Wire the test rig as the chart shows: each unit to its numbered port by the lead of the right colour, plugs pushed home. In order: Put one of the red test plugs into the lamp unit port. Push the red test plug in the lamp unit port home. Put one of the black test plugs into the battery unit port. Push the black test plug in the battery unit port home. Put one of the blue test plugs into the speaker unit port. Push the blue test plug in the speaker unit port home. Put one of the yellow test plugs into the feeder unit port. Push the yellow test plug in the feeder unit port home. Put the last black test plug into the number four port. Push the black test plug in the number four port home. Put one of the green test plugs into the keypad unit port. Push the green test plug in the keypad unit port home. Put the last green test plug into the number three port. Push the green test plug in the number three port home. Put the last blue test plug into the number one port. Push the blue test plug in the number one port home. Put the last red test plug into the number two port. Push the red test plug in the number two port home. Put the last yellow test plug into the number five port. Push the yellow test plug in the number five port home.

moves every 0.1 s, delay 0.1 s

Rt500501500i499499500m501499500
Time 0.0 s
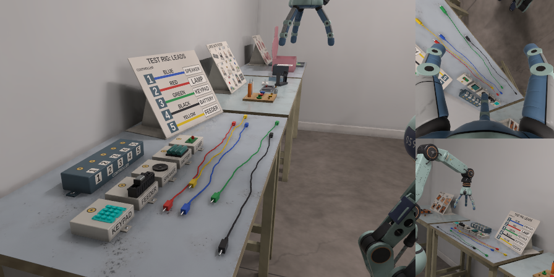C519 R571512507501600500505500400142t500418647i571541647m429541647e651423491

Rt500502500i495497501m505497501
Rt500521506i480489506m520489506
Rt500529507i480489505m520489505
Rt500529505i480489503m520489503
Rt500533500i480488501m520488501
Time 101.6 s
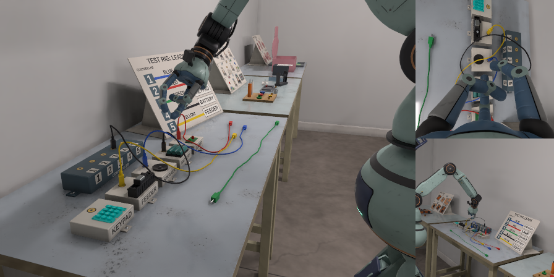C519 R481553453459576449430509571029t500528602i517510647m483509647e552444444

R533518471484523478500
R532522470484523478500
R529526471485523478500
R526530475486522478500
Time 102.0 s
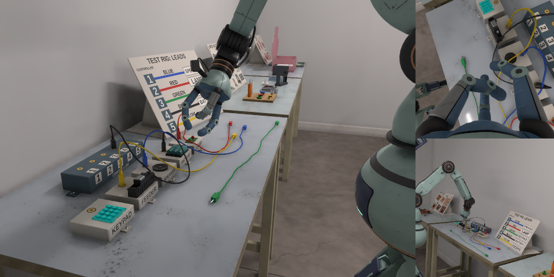C519 R496560440464575445467545583028t500528602i517510647m483509647e554441443

R522534478486521478500
R518536482487520479500
R515533485489518481500
R512526489492514485500
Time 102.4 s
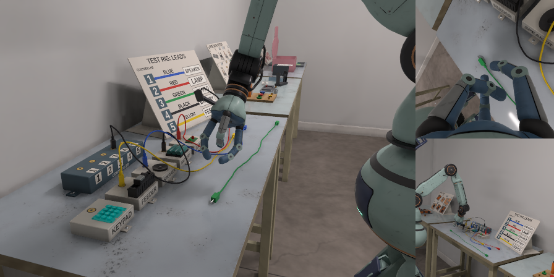C519 R505574430469574440511566574029t500528602i517510647m483509647e548448446

R507515494496508491500
hold
hold
hold
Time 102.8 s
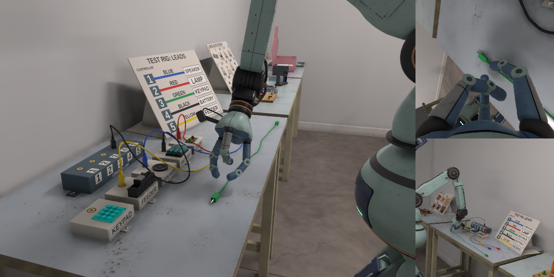C519 R509581427471573438531568566029t500528602i517510647m483509647e545453448

R496503491
R493506482
R492507479500499500500
R492507481
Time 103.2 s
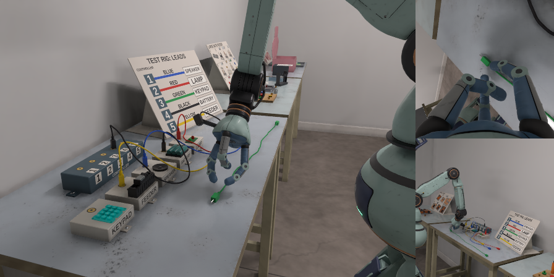C519 R507583422472573438531568567028t500528602i517510647m483509647e543453446

R494508487500499501500
R497509493
R499510497
R500510499
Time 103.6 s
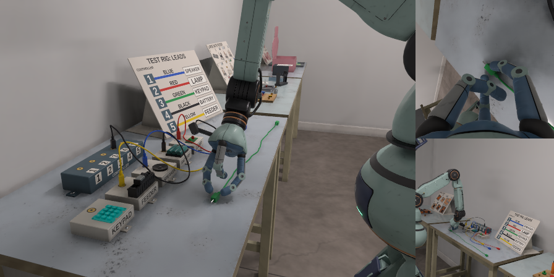C519 R505587417472573438529568567029t500528602i517510647m483509647e539456444

R500506500
hold
hold
hold
Ri487493496m512493496
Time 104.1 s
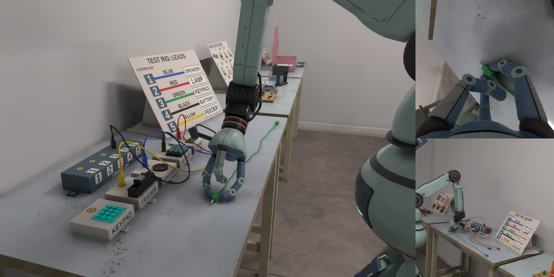C519 R505589417472573438529568567028t500528602i517510647m483509647e537458444

hold
Ri487493495m512493496
Ri486494494m513495496
Ri486495493m516498494
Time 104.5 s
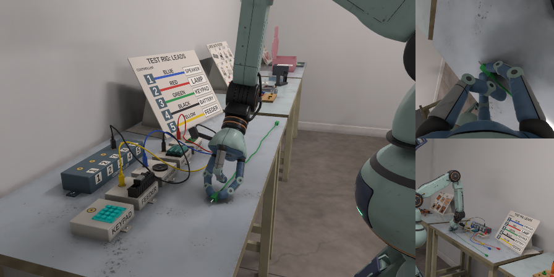C519 R505589417472573438529568567019t500528602i511504646m488503646e538458444

Ri486496494
Rt500500499i486498494
Rt500500498m514499494
Ri485498493
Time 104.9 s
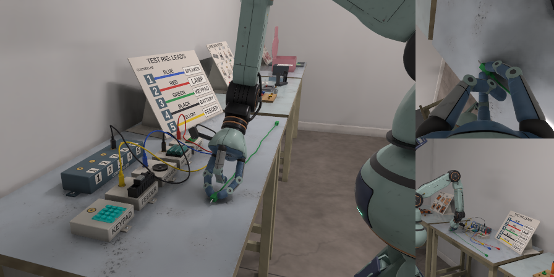C519 R505589417472573438529568567018t500528601i512502646m489503646e538458444

hold
hold
R496491491
R491482480
R487483468502499500500
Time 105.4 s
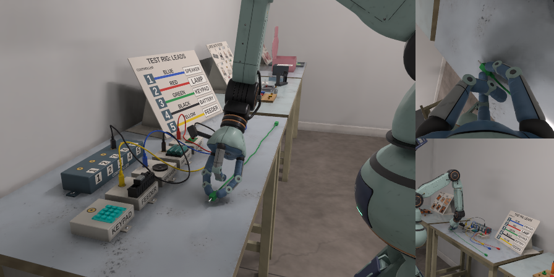C519 R504586415472573438529568567018t500528600i512503646m489503646e538457443

R483488460503499499500
R480491454505499499500
R478493451505499500500
R478495449505498500500
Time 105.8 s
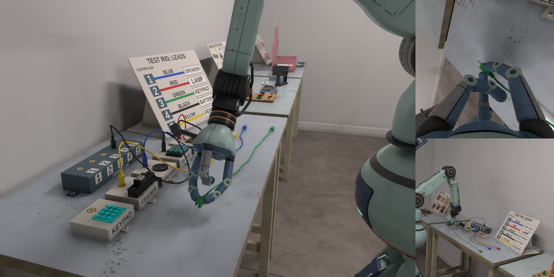C519 R496581397474577442529564572018t500528600i512503646m489503646e537451429

R478495449506498500500
R479495449506499500500
R479495449506499499500
R478495450506498499500
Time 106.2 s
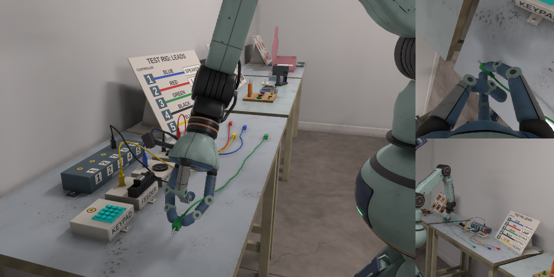C519 R486580376476582448528557578018t500528600i512503646m489503646e535449412

R478494450505498500500
R479494450505499500500
R479494451506499500500
R477493455508498500500
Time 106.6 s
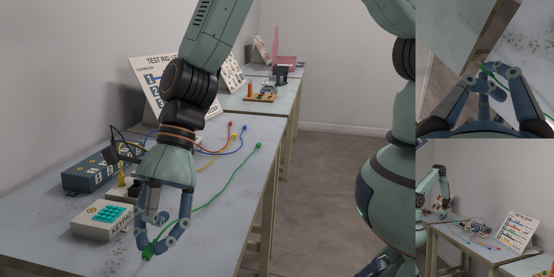C519 R477578354479587455526549583018t500528600i512503646m489503646e535450398

R477491463509497499500
R483490483513497498500
R490491502516496498500
R493490516518496499500
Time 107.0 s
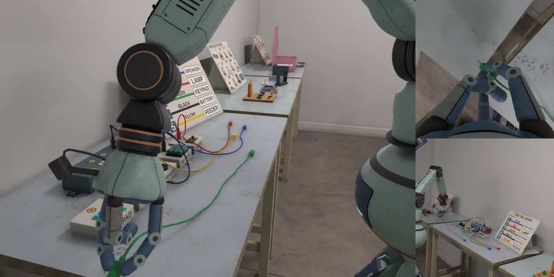C519 R469574343483594470523534591018t500528600i512503646m489503646e534453387

R494490523519496499500
R495490527519495498500
R496491528518495498500
R496491529518495498500
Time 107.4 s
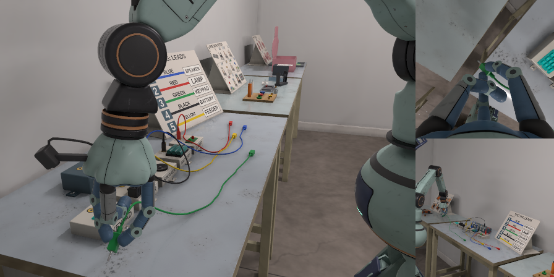C519 R467570353487599494516508598018t500528600i511503646m489503646e535452385

R496490529519495498500
R497491529520495498500
R497491529519495497500
R495492528519496497500
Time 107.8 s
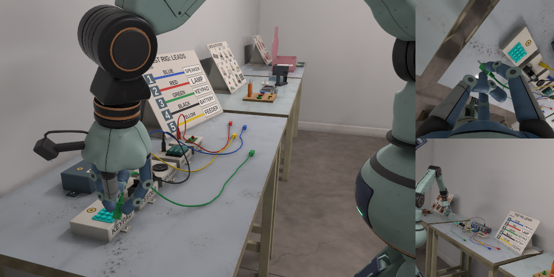C519 R465566366489597520508481598018t500528600i511503646m489503646e535453383

R493494527519496498500
R490496524519495498500
R486498522519495497500
R482501520519495497500
